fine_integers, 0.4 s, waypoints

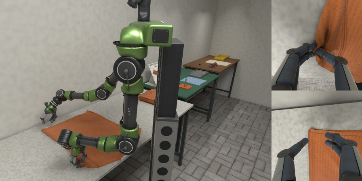R 735 -264 876, 34 -2 -94, -52 -84 -17, 45, tips 0 -32 146, 12 31 146, -12 30 147. L 379 106 816, 0 0 -100, -58 -81 0, 0, tips 0 5 140, 12 -8 144, -12 -8 143. Base. Camera 36 1041 1670, 2 -93 -36, -100 -4 3
73455,-26379,87571,-28913,8576,-5115,4502,0,-3162,14591,1151,3055,14650,-1152,3045,14674,37877,10645,81560,-29899,9573,31,0,0,520,14011,1151,-752,14377,-1152,-789,14321,0,0,0

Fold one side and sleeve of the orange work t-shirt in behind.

74175,-25095,87309,-28538,8921,-4954,4452,0,-3162,14589,1151,3026,14649,-1151,3015,14674,37834,10653,81350,-29908,9578,40,0,0,-1503,12772,1152,1089,13455,-1152,948,13515,-3,1,4
